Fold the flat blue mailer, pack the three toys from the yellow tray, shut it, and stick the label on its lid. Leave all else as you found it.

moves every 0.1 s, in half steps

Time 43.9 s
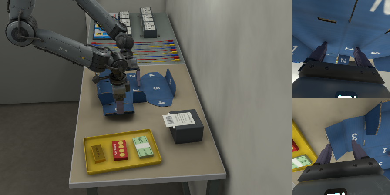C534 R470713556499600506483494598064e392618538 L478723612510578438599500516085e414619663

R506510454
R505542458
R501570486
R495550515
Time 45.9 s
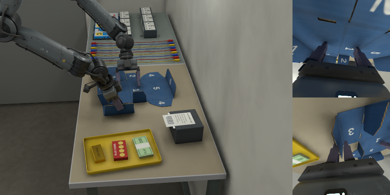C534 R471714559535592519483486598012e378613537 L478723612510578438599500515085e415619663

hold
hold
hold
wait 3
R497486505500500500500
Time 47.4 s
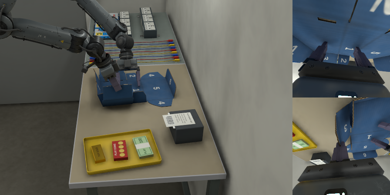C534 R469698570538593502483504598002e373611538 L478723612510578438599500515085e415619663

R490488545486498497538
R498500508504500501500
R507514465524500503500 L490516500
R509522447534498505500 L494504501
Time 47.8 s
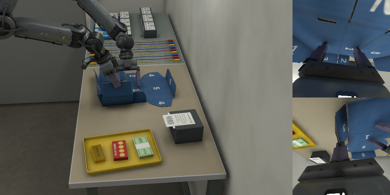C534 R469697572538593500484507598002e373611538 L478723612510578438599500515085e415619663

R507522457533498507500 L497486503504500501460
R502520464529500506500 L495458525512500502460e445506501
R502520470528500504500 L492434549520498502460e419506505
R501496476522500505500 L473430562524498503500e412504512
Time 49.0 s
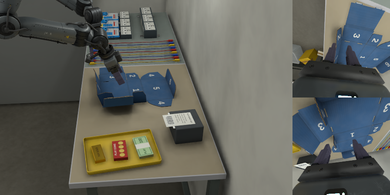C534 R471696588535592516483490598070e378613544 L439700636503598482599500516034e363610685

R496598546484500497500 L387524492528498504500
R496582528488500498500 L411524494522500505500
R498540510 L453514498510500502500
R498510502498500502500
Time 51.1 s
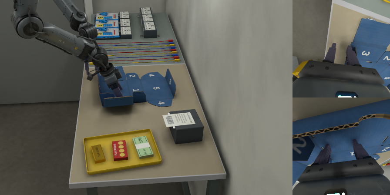C534 R469724597537593506483500599070e392617554 L433720641500600500599500517034e375613689

L550498484
L540498466
L528498453
L517500448
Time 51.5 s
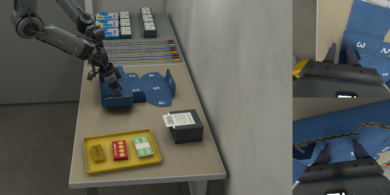C534 R469724597537593506483500599070e392617554 L440720633500600500599500517034e381617684

L509500449500502500475
L504500454
L502498462500500500500
L498500481
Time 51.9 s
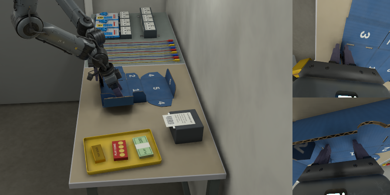C534 R469724597537593506483500599070e392617554 L441720625500600501599500517011e385618679

L499500485
L497500487498502500497
hold
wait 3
L497500487500502502526
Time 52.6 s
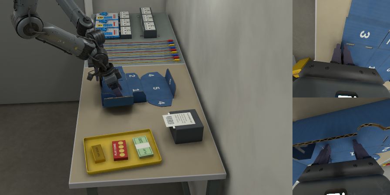C534 R469724597537593506483500599070e392617553 L442720625501600501599499517010e386618679

hold
hold
hold
hold
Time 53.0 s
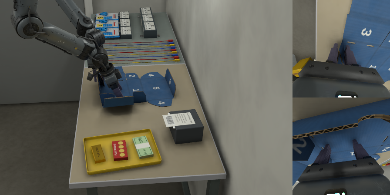C534 R469724597537593506483500599070e392617554 L441720623500600500599500517024e386619678

L499500506500500500500
hold
hold
hold
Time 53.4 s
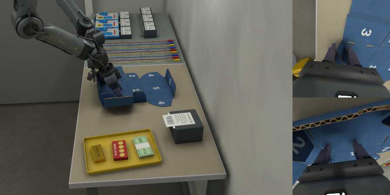C534 R469724597537593506483500599070e392617554 L441720624500600500599500517036e386619678

L501492506
L502480509
L500454510
L498428508
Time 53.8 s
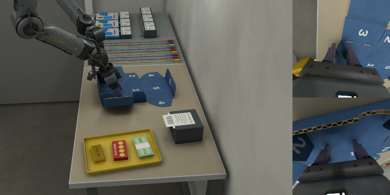C534 R469724597537593506483500599070e392617554 L442715625500600500599500517036e384618681

L499426506
L504438509500500500519
L509464526500496500500
L515490544500488502500
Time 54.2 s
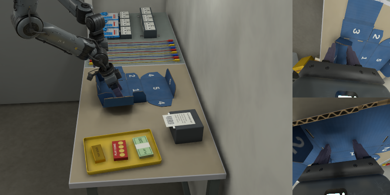C534 R469724597537593506483500599070e392617554 L443702628501600500598499518036e378616685

L520502551500468502500
L522502550498452502500
L529506547498444502500
L534510542498444502500
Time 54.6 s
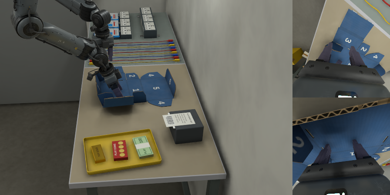C534 R469724597537593506483500599070e392617554 L448702639499600498588502548055e372615677

L542514533498444502500
L546516524498444502500
L550518515498444502500
L549522508498444502500
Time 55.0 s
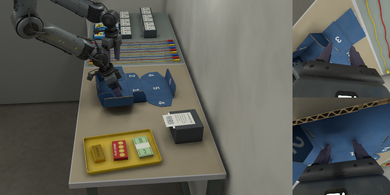C534 R469724597537593506483500599070e392617554 L457705644499600495563504577055e376618666

L550522504498444502500
L551522503498444502500
L553522501498444502500
L553522501497444503500
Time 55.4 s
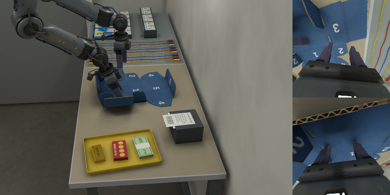C534 R469724597537593506483500599070e392617554 L470711645500600492519507598055e387619656

L551522503498444502500e560500459
L547520502500448502500e555496463
L527512500500468502500
hold
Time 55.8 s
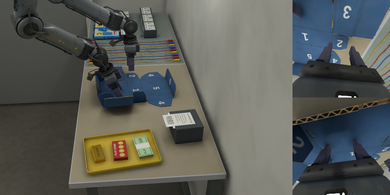C534 R469724597537593506483500599070e392617554 L479715645501600491485509598055e399619649

hold
hold
L500500502
hold
hold
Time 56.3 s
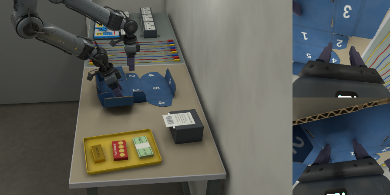C534 R469724597537593506483500599070e392617554 L480715645501600491483509598055e399619649

L499500504
hold
hold
hold
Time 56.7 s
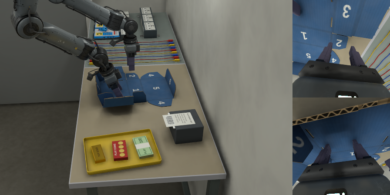C534 R469724597537593506483500599070e392617554 L480715646501600491483509598055e399619649

Le496502509
Le494504527
Le494506538
Le496504540
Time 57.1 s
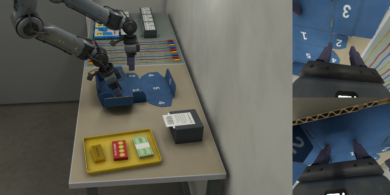C534 R469724597537593506483500599070e392617554 L480715646501600492483509598055e398620654

Le498504540
Le502502539
L498510502e507502532
R490516498 L498536502e519500518
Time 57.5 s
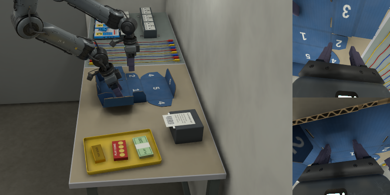C534 R469724597537593506483500599070e392617554 L479717646501600492483508598055e398620662

R488518499 L496552499500498500500
L497544497
L498526498
L498512500
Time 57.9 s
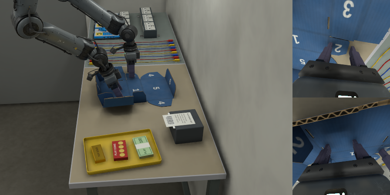C534 R469724597538592506483500599070e391617554 L480725645501600492483508598055e404620663

L499506494
L500504482
L502504472
L501500478
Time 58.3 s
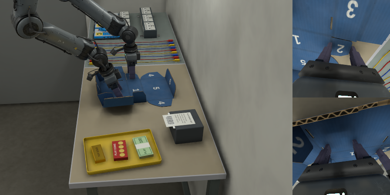C534 R469724597538592506483500599070e391617553 L480725643501600493482507598057e405620662

L497492483
L498476481
L499466475
L501460467
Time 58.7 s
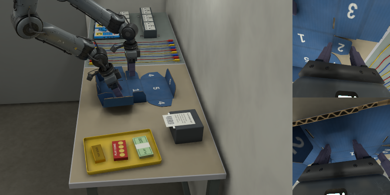C534 R469724597538592506483500599070e391617553 L480720642501600494482506598057e403620662

L502460464
L500478469
L496494489
L491502523
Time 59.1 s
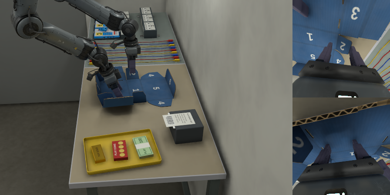C534 R469724597538592506483500599070e391617553 L481715640501600493483507598055e400620661

L486514546
L490544539
L497560505
L503538478
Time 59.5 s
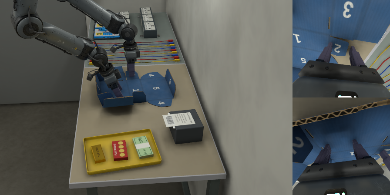C534 R469724597538592506483500599070e391617554 L480724645501600492483508598055e403620662

L502508470
L501486478
L500474482
L500470480
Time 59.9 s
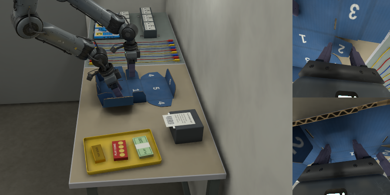C534 R469724597538592506483500599070e391617553 L480721641501600492482508598056e403620661

L501470476
L502474470
L503478466496500499500
L504480464486500497500e493498486
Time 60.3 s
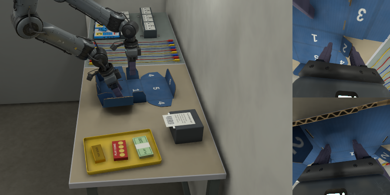C534 R469724597538592506483500599070e391617554 L481715634502599490483510598055e401620659

L504484464480500496500
L504492464480500498500
L504498460480500498500
L504506462482500496500
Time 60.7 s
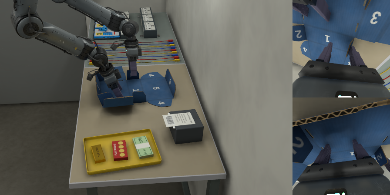C534 R469724597538592506483500599070e391617554 L483713626504597475483526595055e401620654

L503514466484500497500
L502524470
L501530476
L499532484
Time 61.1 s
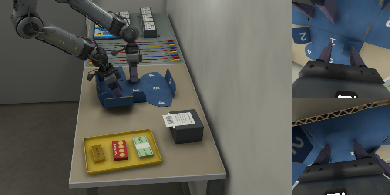C534 R469724597538592506483500599070e391617554 L484719620505595470484531594055e405619651

L498528491
L498516498
hold
hold
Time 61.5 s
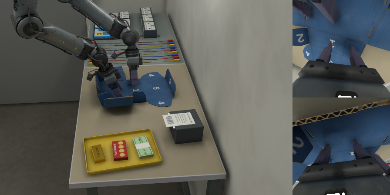C534 R469724597538592506483500599070e391617554 L484721619505595470484530594055e408619651

L497496505
L495476513
L493460525
L490464537508500502500
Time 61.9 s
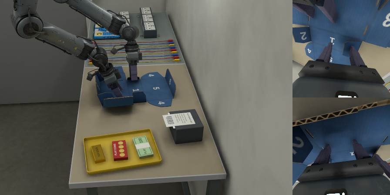C534 R469724597538592506483500599070e391617554 L483715622505595471483530594055e403619651

L490476545514500503500
L490490547518500504500
L489492545520500504500
L491470531512500502500
